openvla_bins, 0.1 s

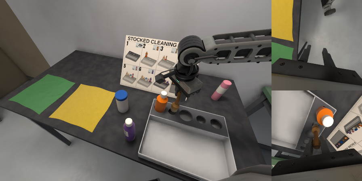R 183 23 452, 18 61 77, -37 -68 63, 23. L -421 128 276, 0 68 73, -32 70 -64, 40. Base. Camera 512, 0 -68 -73

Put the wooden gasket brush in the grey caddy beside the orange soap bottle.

128 128 128 128 128 128 39 128 128 128 128 128 128 92 128 128 128
